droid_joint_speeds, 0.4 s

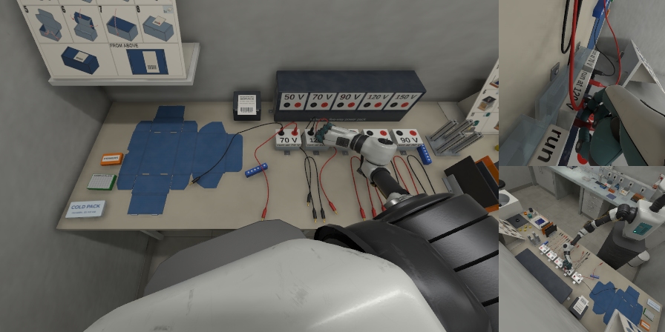R joints -6 42 55 -37 49 -12, 453 -489 68, 90 -21 -37, 23 97 1, 0, tips 13 36 105, 19 58 108, 7 45 63, -10 43 56, -22 42 51. Torso joints 428. Base. Head -20 60. Camera 53 -29 714, 46 -17 -87, -34 -94 0

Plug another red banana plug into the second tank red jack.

[-0.49, 0.24, 0.57, 0.39, -0.30, -0.05, 0.91, 0.010, -0.016, 0.003, -0.001, 0.011, 0.000, 0.000, -0.005, 0.021, 0.000, -0.006, 0.015, 0.000, -0.005, 0.011, 0.001, 0.000, 0.000, 0.000, 0.00, 0.00]
